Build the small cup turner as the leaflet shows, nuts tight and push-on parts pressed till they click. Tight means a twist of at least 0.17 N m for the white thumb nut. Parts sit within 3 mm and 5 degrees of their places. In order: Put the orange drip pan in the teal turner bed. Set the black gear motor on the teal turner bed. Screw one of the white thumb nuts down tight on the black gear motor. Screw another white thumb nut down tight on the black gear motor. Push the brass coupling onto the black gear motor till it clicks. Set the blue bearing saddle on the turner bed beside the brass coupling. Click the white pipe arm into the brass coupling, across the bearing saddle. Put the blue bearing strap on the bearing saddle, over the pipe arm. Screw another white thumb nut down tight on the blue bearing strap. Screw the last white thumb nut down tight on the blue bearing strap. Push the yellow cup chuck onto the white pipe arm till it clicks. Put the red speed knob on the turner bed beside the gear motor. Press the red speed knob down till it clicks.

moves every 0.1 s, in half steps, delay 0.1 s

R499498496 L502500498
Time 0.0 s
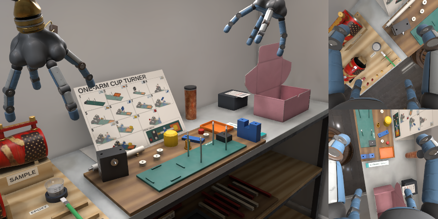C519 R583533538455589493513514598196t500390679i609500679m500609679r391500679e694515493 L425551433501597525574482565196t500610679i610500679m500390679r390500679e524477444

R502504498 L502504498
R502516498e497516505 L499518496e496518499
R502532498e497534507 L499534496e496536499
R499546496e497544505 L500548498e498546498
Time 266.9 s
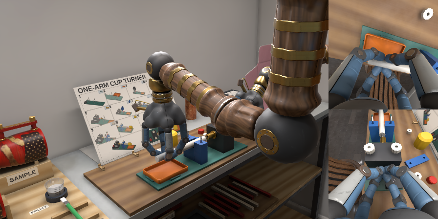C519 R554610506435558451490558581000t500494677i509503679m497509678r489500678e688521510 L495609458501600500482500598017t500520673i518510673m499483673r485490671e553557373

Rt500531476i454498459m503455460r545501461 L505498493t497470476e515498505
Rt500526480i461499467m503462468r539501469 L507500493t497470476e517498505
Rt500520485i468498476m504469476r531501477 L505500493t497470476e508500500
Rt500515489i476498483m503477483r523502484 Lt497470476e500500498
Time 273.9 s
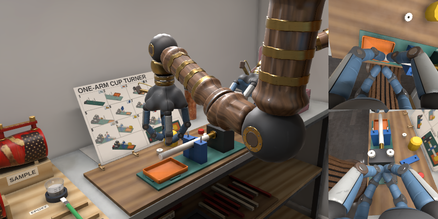C519 R558593512438561451496560580001t500489677i512500678m499510677r486498679e694510517 L495594464498600505490494599033t500527674i521510672m499474675r478490673e546556373

R403492526488506464500e379512548 L441408518520508510500t500507503i511493505m501492503r490508504
R392526529488508464500e361558510 L438408517520508510500i507495503r494507503
R399550525491510467500e358574486 L442410516520508510500t500502501i504497502m500497501
R414566520494510471500r504501498e363564479 L446410517521508512500t500501501r498501501
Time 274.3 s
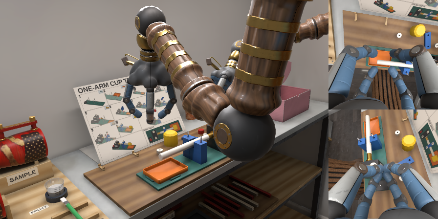C519 R535595519455571447519566573003t500488677i513499678m500510677r486499678e663514528 L481572470490597522498478598051t500535678i536501678m500465678r465499679e530555373

R430576517496510470500e368548476 L448410517521508512500r499501500
R444578514498510472500e376538473 L446412517521508512500t500501500
R461566508499508478500r504500499e404528473 L442410518523508514500
R478550503501506484500e435514483 L441408518523508514500r499500500
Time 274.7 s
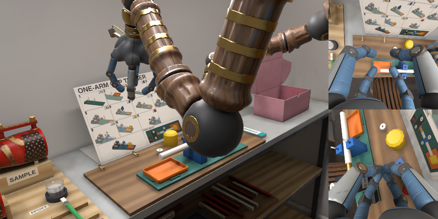C519 R523611522467577446536564568003t500488677i513499678m500510677r487499679e637522522 L469552475483591537507463593053t500537679i536500679m500464679r464500679e516551373

R494526501502504491500r504500498e468504494 L442408518521506514500
R502508500r504500498e489498498 L449414519519506512500
R504500499 L464436514514506509500
Rr504500498 L475458507512504508500
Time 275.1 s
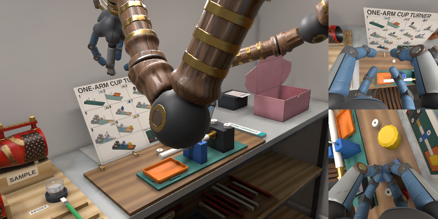C519 R522615523469579447540562568003t500488677i513499678m501510677r487499679e634522522 L457534479478584550515453587054t500537679i536500679m500464679r463500679e503546373

L488480502
hold
hold
hold
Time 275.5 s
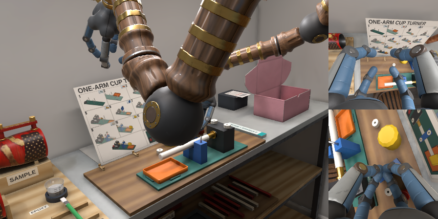C519 R522615523469579447540562568003t500488677i513499678m501510677r487499679e634522522 L455532480476582552516450585054t500537679i536500679m500464679r463500679e502546373

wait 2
R502498500r505500498
R504498501i497498498
L504498499
Rm501498499
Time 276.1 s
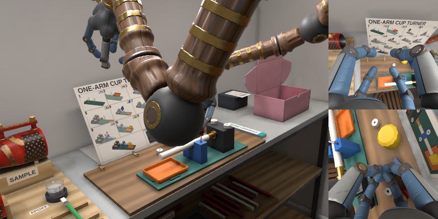C519 R522615523469579447540562568003t500488677i513499678m501510677r487499679e634522522 L456532480476582552516450585054t500537679i536500679m500464679r463500679e503546373

hold
Ri496498498 L502500498
Rt500483498i514499501m501484487r488500501
Ri513499501m501481486
Rt500481499i513501500m500482485r488501501 L502498498
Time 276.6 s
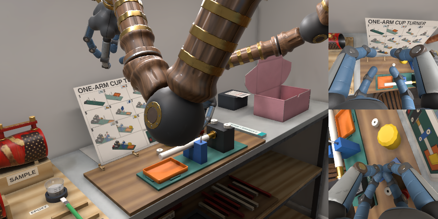C519 R522615523469579447540562568003t500479676i519497678m501502671r483499679e634522522 L456532480476582552516450585054t500537679i536500679m500464679r463500679e503546373

Rt500474503i512501499m499484483r489501500
Rt500471503i512501499m499484482r489501499
Rt500477502i513501499m499487483r489500499
Ri515501501m500492486r489500499
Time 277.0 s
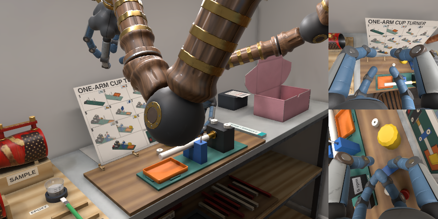C519 R522615523469579447540562568014t500447678i534498677m501481650r469500679e634522522 L456532480476582552516450585054t500537679i536500679m500464679r463500679e503546373

Ri517501502m500495489r487500500
Ri518501501m500497490r486500500
Ri515501501m499498491r484500501
Rm499498491r484500500
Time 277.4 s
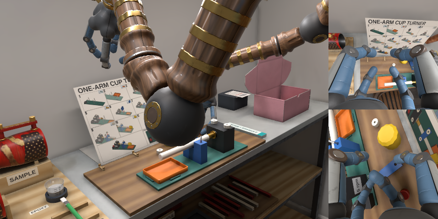C519 R522615523469579447540562568014t500440678i553500679m501474635r454500678e634522522 L456532480476582552516450585054t500537679i536500679m500464679r463500679e503546373

Ri504500500m500499491r489500500
Rm500500492
R502504498m500500492
R502512498500502500500m500501492
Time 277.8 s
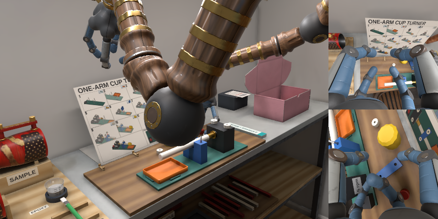C519 R522615523469579447540562568014t500440679i560500679m500473624r441500679e634522522 L456532480476582552516450585054t500537679i536500679m500464679r463500679e503546373

R500522498m500501492
R500530498m500501493
R501530496
R502520498
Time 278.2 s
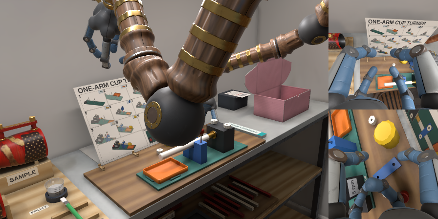C519 R522620523469579447540562567015t500440679i560500679m500474615r440500679e632524520 L456532480476582552516450585054t500537679i536500679m500464679r463500679e503546373

R502510500
R502502498
Ri501501500
Ri501502500r499502501
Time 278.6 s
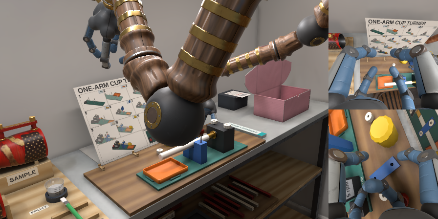C519 R522623523468579447540562568015t500440679i560499679m500474613r441499678e631525519 L456532480476582552516450585054t500537679i536500679m500464679r463500679e503546373

Ri501503501
Ri488503501r512502502
Ri485503500r513502501
Ri484503499r515503500
Ri484503497r517504497
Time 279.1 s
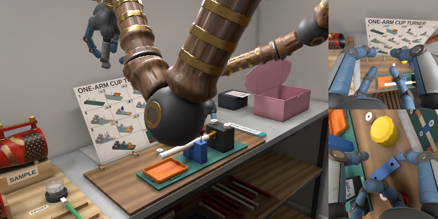C519 R522622523468579447540562567015t500440679i552500680m500474613r446499681e631524519 L456532480476582552516450585054t500537679i536500679m500464679r463500679e503546373

Ri485502496r518504495
Ri486502495r516504495
Ri488502495r513505495
Ri490501495r511505495
Ri491501495
